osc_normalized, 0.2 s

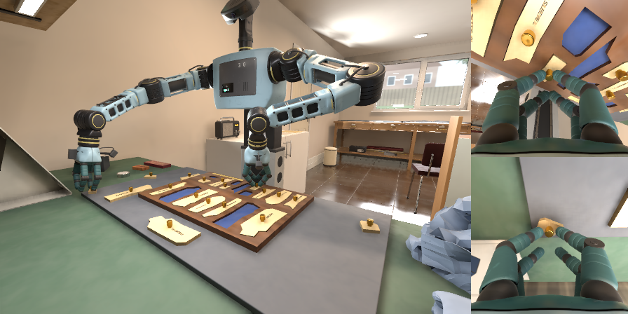R 638 -237 42, 17 -1 -98, 1 100 -1, 17, tips 18 -16 131, 19 17 131, -19 17 131, -19 -17 131. L 258 197 52, -27 -18 -95, 59 -81 -1, 8, tips 19 11 130, 19 -12 130, -19 -7 129, -19 5 129. Base. Camera 866 580 281, -77 -60 -20, -62 79 0

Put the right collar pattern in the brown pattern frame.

[0.000, 0.000, 0.000, 0.000, 0.000, 0.000, 0.82, 0.000, 0.008, 0.000, 0.000, -0.011, 0.000, 0.000, -0.007, 0.000, 0.000, 0.007, 0.000, 0.001, -0.001, 0.010, 0.000, 0.000, 0.000, 0.79, 0.000, 0.033, 0.006, 0.003, -0.047, 0.010, 0.000, -0.034, 0.008, 0.000, 0.039, 0.008, 0.000, 0.000, 0.000]
